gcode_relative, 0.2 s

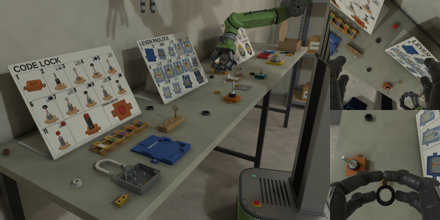R 389 46 119, 19 54 -82, 94 -34 0, 0, tips 18 -9 130, 18 4 130, -18 23 130, -18 -22 130. L 671 280 403, 0 0 -100, 31 -95 0, 126, tips 18 74 147, 18 -74 147, -18 -74 147, -18 74 147. Base. Camera 338 1395 455, 21 -90 -38, -97 -23 0

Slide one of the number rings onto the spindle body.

T1 G91 G1 X-7.0 Y24.0 Z3.4 A-0.4 B0.4 C-8.1 S0.2
T2 G91 G1 X0.3 Y-0.1 Z-0.2
